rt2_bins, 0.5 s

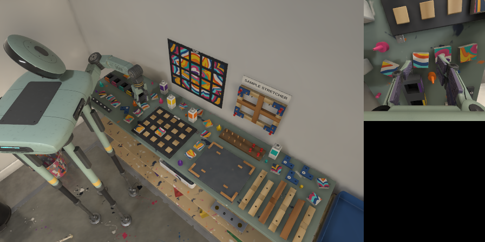R 395 -345 81, -1 0 -100, -70 71 1, 58. Base. Camera -666 -728 1162, 63 7 -77, 7 -100 -4

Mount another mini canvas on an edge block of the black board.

0 140 127 102 128 129 126 131 128 128 128
